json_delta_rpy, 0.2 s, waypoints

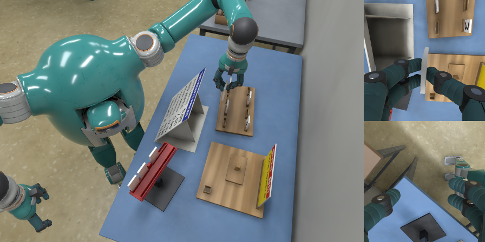R 344 -278 244, -2 1 -100, -100 4 2, 60, tips 0 -39 145, 12 38 147, -12 38 147. L 291 407 313, -4 -3 -100, 77 63 -5, 0, tips 0 8 144, 12 -8 146, -12 -8 146. Base. Camera 677 -16 959, -45 28 -85, 53 85 0

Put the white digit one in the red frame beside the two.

{"right": {"position": {"x": 0.2, "y": -0.1, "z": -0.1}, "thumb": {"thumb_x": 0.0, "thumb_y": -0.3, "thumb_z": 0.0}, "index": {"index_x": 0.0, "index_y": 0.3, "index_z": 0.0}, "middle": {"middle_x": 0.0, "middle_y": 0.4, "middle_z": 0.0}}, "left": {"position": {"x": 0.3, "y": -39.7, "z": 34.0}, "rotation": {"roll": -0.4, "pitch": 0.6, "yaw": -2.0}, "thumb": {"thumb_x": 0.0, "thumb_y": -28.2, "thumb_z": -18.3}, "index": {"index_x": 0.0, "index_y": 22.9, "index_z": -12.8}, "middle": {"middle_x": 0.0, "middle_y": 23.0, "middle_z": -12.0}}}
